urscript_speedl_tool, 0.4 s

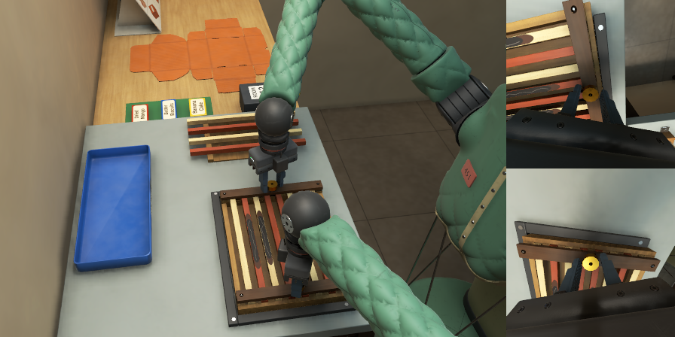R 51 906 956, 0 100 0, 87 0 49, 35. L 98 905 656, 0 100 1, -25 0 -97, 35. Camera 966, 0 67 75, 100 0 0

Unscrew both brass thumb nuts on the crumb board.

speedl(in_tool([-0.002, 0.001, 0.000, 0.00, 0.00, 0.78]), a=5) # right
rq_move(220) # right
speedl(in_tool([0.001, 0.000, -0.001, -0.01, 0.00, 0.79]), a=5) # left
rq_move(220) # left
